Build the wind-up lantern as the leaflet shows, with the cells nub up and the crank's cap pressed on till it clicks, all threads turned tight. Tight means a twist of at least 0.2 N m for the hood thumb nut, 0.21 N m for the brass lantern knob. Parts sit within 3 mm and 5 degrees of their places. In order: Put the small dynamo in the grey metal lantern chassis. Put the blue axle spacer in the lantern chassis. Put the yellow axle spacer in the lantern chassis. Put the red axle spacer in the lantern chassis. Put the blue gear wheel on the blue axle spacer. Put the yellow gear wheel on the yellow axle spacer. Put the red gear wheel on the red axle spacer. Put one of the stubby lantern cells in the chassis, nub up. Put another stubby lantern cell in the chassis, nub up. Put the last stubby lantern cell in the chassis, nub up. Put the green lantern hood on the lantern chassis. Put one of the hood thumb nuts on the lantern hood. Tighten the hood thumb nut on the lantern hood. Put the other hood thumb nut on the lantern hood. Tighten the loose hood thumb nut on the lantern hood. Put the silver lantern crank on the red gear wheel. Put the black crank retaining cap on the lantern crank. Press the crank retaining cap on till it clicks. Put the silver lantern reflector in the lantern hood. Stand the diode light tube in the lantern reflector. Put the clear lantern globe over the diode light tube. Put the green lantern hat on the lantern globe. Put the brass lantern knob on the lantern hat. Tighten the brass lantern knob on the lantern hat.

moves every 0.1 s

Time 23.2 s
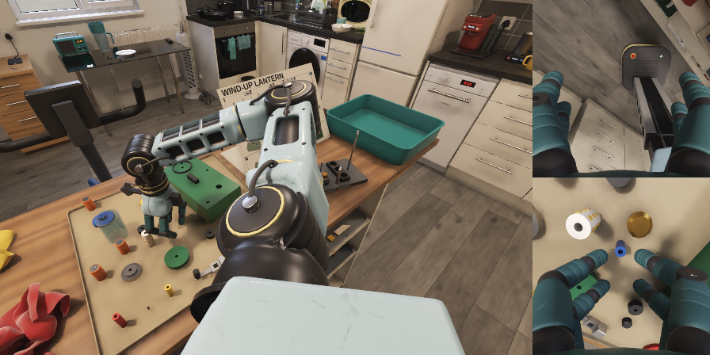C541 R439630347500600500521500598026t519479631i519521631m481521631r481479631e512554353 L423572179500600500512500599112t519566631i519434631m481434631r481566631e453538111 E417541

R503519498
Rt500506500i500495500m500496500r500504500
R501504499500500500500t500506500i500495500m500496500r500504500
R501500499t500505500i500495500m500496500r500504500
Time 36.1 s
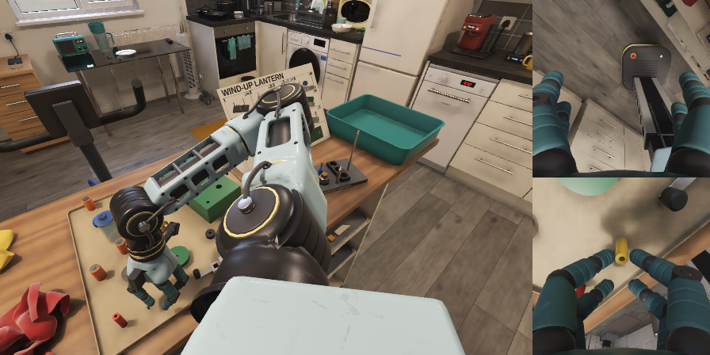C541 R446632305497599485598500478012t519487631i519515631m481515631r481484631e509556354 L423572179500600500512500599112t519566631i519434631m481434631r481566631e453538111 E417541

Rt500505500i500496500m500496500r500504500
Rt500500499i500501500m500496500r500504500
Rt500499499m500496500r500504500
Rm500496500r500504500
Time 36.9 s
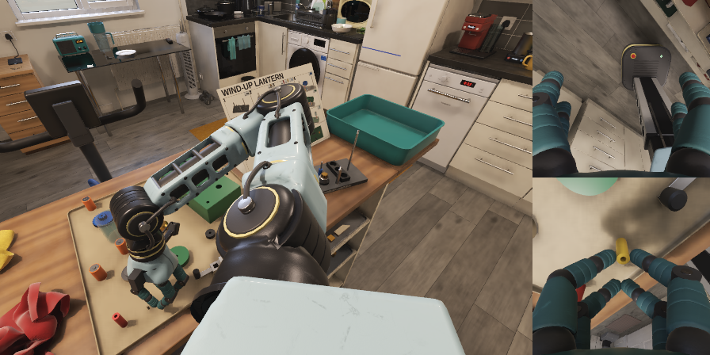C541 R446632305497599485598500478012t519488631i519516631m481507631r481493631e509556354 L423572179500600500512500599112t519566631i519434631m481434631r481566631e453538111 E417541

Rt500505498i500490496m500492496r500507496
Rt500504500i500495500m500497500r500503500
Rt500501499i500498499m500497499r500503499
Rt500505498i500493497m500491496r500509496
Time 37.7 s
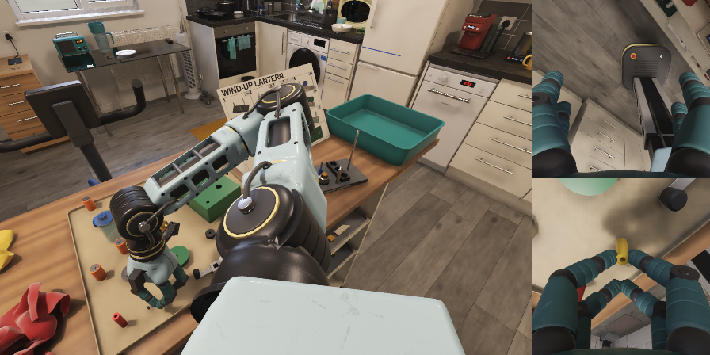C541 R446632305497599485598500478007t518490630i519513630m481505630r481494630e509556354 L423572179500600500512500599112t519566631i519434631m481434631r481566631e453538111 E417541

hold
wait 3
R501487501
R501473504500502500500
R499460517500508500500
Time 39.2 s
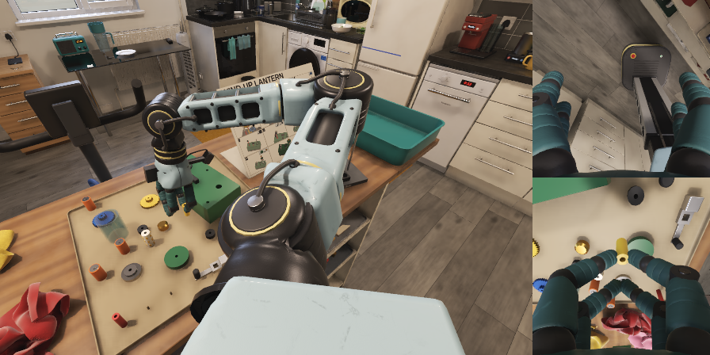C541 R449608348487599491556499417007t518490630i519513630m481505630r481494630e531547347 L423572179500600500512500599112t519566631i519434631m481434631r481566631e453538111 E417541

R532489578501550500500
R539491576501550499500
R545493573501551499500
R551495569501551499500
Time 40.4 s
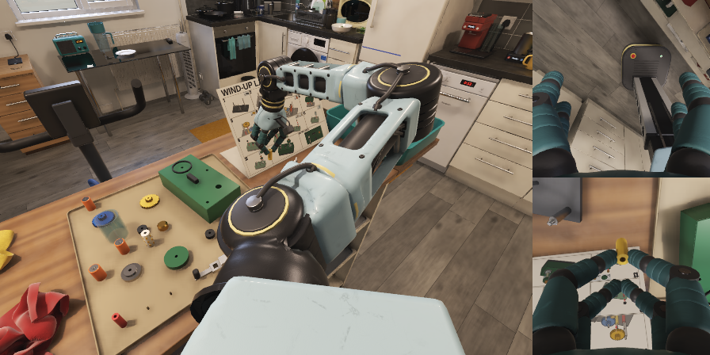C541 R504606403492599512413499451007t518490630i519513630m481505630r481494630e548541333 L423572179500600500512500599112t519566631i519434631m481434631r481566631e453538111 E417541

R583506520501543499500
R580509514501540499500e512500487
R573511509500535499500e510503490
R558513504500527499500e508504492
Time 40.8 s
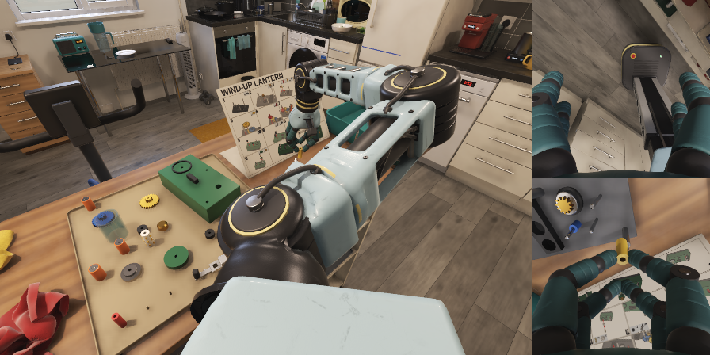C541 R528609408498599515400499491007t518490630i519513630m481505630r481494630e552541329 L423572179500600500512500599112t519566631i519434631m481434631r481566631e453538111 E417541

R542514501500519499500e506504494
R524510499
R512506499
hold
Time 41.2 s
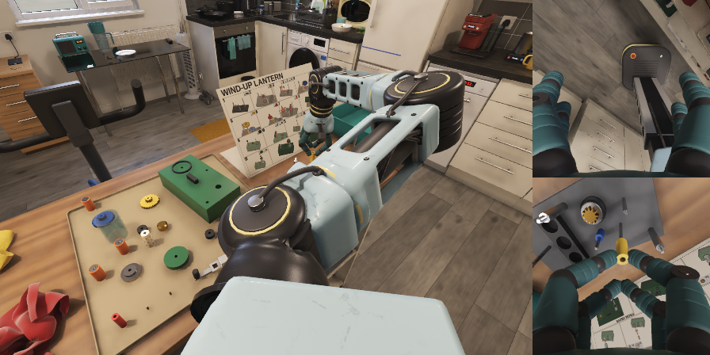C541 R537612408500599515400500504007t518490630i519513630m481505630r481494630e554542327 L423572179500600500512500599112t519566631i519434631m481434631r481566631e453538111 E417541

hold
R500499499
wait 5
R500501498501500502500
R500504498502500503500
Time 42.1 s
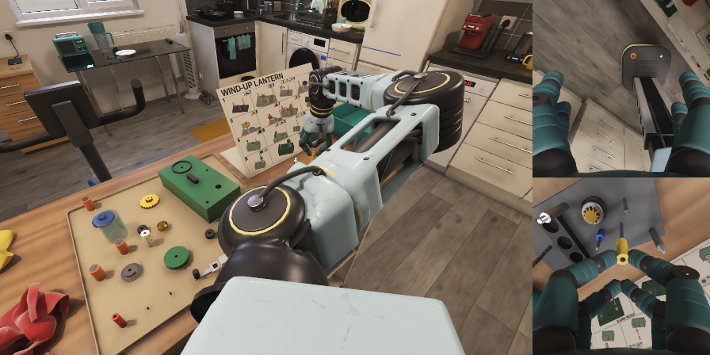C541 R537612408501599515400500504007t518490630i519513630m481505630r481494630e554542327 L423572179500600500512500599112t519566631i519434631m481434631r481566631e453538111 E417541

hold
hold
R500500499501500501500
R500500499
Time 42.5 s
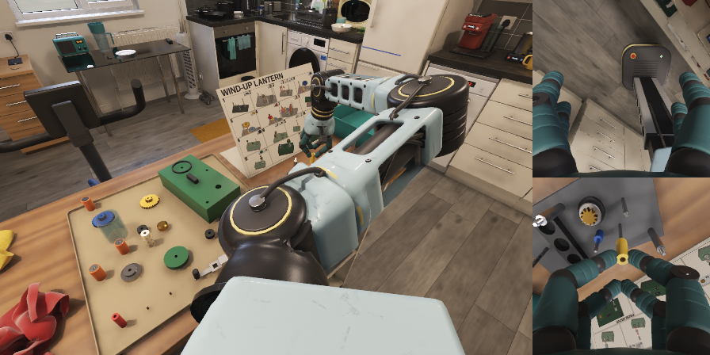C541 R537613408498599517400497504007t518490630i519513630m481505630r481494630e555543326 L423572179500600500512500599112t519566631i519434631m481434631r481566631e453538111 E417541

hold
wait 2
R501500499
R501501499
R501503499
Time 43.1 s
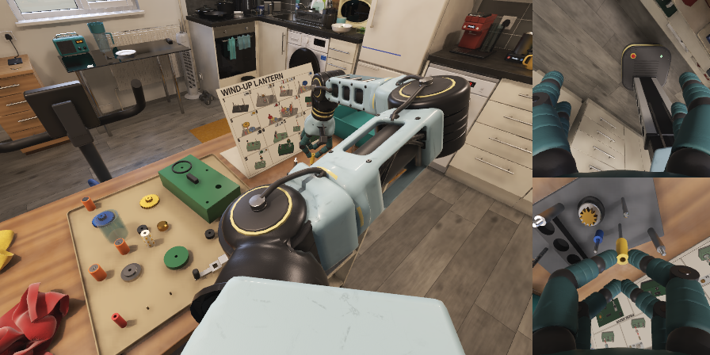C541 R537614408498599517400497504007t518490630i519513630m481505630r481494630e555543326 L423572179500600500512500599112t519566631i519434631m481434631r481566631e453538111 E417541

R501504499
R501505499
R500504499
hold
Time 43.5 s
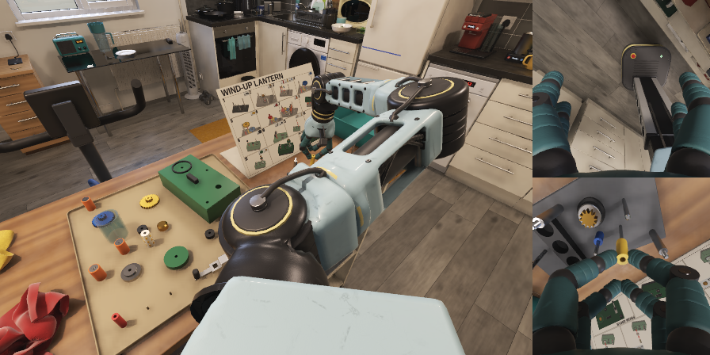C541 R537615408498599517400497504007t518490630i519513630m481505630r481494630e555543326 L423572179500600500512500599112t519566631i519434631m481434631r481566631e453538111 E417541

R500501499
hold
hold
hold
R500515499
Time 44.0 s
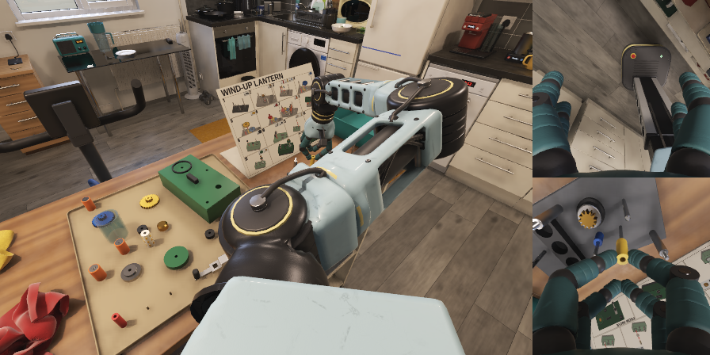C541 R537616408498599517400497504007t518490630i519513630m481505630r481494630e555543326 L423572179500600500512500599112t519566631i519434631m481434631r481566631e453538111 E417541

R500530499
R500537499
R500533500e498515506
R501521499e500511502
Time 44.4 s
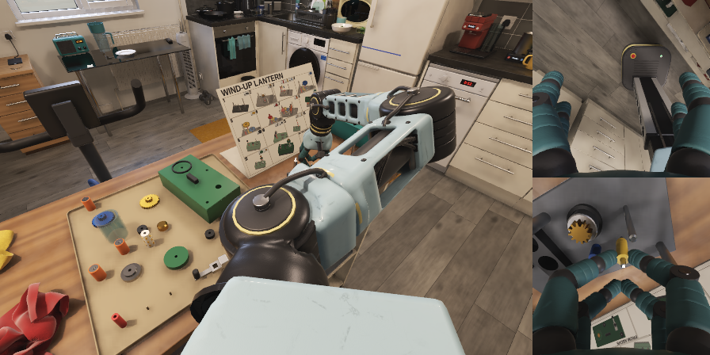C541 R537627408498599517400497504007t518490630i519513630m481505630r481494630e554547328 L423572178500600500512500599112t519566631i519434631m481434631r481566631e453538111 E417541

R500511499
hold
hold
hold
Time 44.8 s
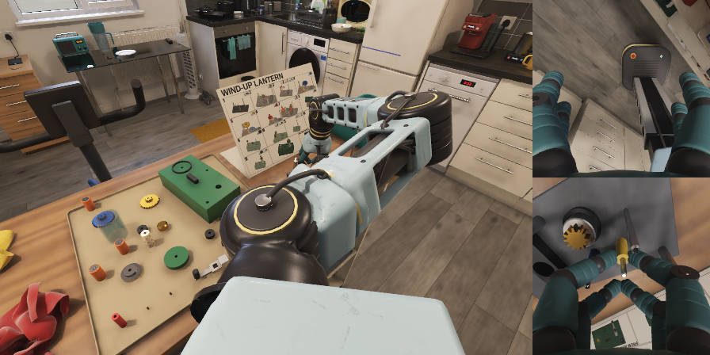C541 R537629408498599517400497504007t518490630i519513630m481505630r481494630e554549329 L423572179500600500512500599112t519566631i519434631m481434631r481566631e453538111 E417541

Rt500506498i500489496m500489495r500511495
Rt500502499i500496498m500496498r500504498
Rt500499500i500501500m500501500r500499500
Rt500497500i500503500m500503500r500497500
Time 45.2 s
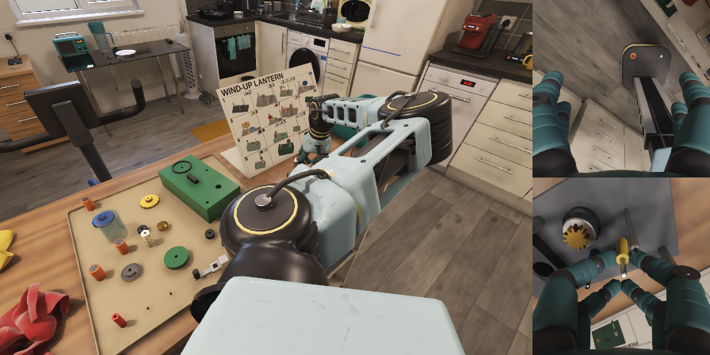C541 R537629408498599517400497504010t518488630i519515631m481507631r481493631e554549329 L423572179500600500512500599112t519566631i519434631m481434631r481566631e453538111 E417541

Rt500495500i500505500m500505500r500495500
Rt500493500i500507500m500510500r500491500
Rt500496500i500503500
Ri500500501m500507500r500494500
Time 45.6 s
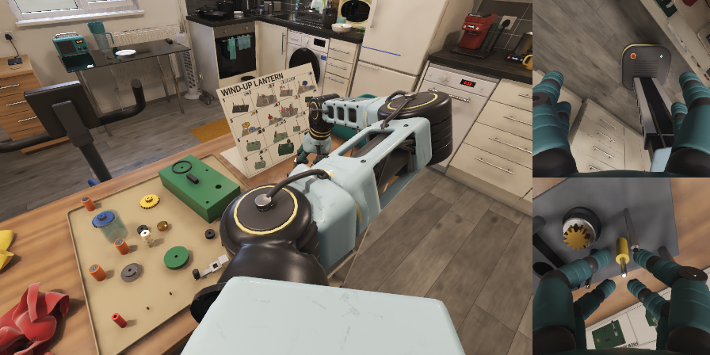C541 R537628408498599517400497504021t518482630i519520631m481515631r481485631e554549329 L423572179500600500512500599112t519566631i519434631m481434631r481566631e453538111 E417541

R500497499t500497500i500501500m500507500r500493500
R500485499t500497500
R499471499t500497501i500502500
R494465497500497500500
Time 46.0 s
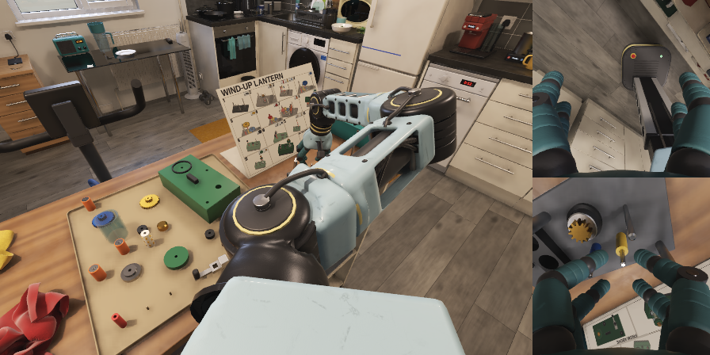C541 R537623408498599517400497504025t518479631i519521631m481521631r481479631e555547328 L423572179500600500512500599112t519566631i519434631m481434631r481566631e453538111 E417541

R485465494500491500500
R466471487500480500500e502489494
R449476481500469500500e502493495
R435482473500460500500e501495497
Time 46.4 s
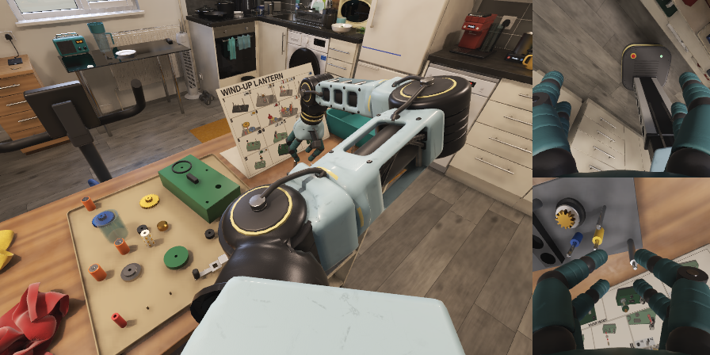C541 R526614404495599516402498481026t518479631i519521631m481521631r481479631e555543326 L423572179500600500512500599112t519566631i519434631m481434631r481566631e453538111 E417541

R429485467500454500500e500497499
R427489462500451500500e499499501
R427491458500450500500e497503505
R428493454500449501500
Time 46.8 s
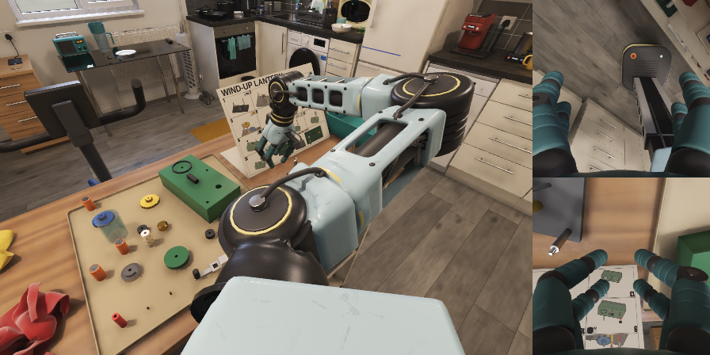C541 R503611393488599512424499435026t518479631i519521631m481521631r481479631e555542326 L423572179500600500512500599112t519566631i519434631m481434631r481566631e453538111 E417541

R430494451500448501500
R432496448500447501500
R435496446500447501500
R437497442500447501500e484507519
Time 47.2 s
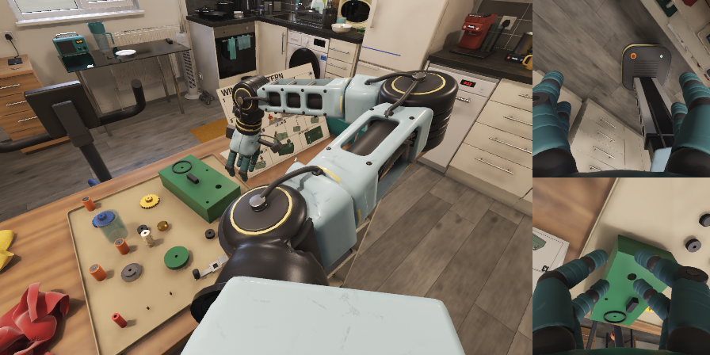C541 R481609377483599504472499404026t518479631i519521631m481521631r481479631e552543330 L423572179500600500512500599112t519566631i519434631m481434631r481566631e453538111 E417541

R440498440500446501500e481511522
R442499437500446502500e477512524
R444499435499445501500e470511528
R446500433499445501500e464511530
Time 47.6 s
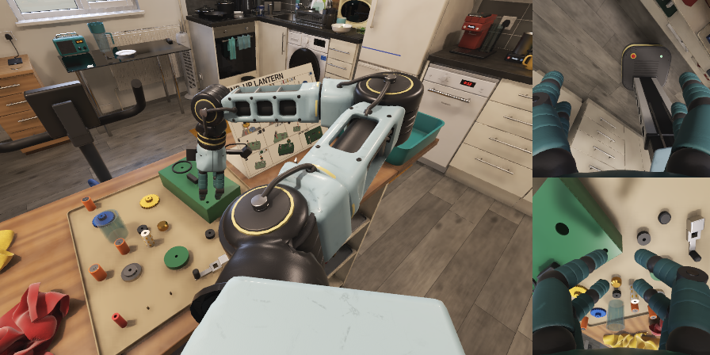C541 R462609357484598494531499405026t518479631i519521631m481521631r481479631e545545337 L423572179500600500512500599112t519566631i519434631m481434631r481566631e453538111 E417541

R449500431499444501500e457512531
R452501429499444502500e452513530
R455502427499443502500e445515529
R458503425499443502500
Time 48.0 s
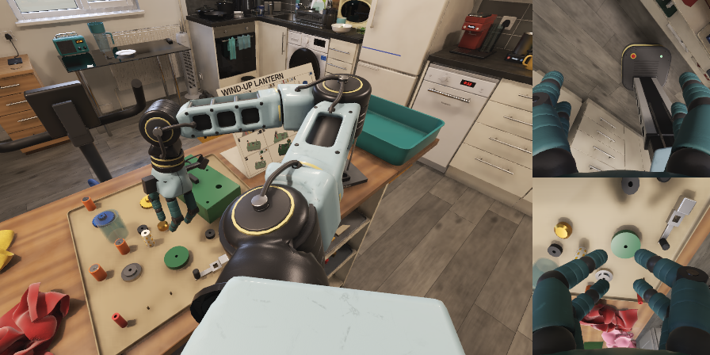C541 R447610335490598485580499440026t518479631i519521631m481521631r481479631e531549347 L423572179500600500512500599112t519566631i519434631m481434631r481566631e453538111 E417541

R461504424499443501500
R464506422499443501500
R466507421499444501500
R470511422498445501500
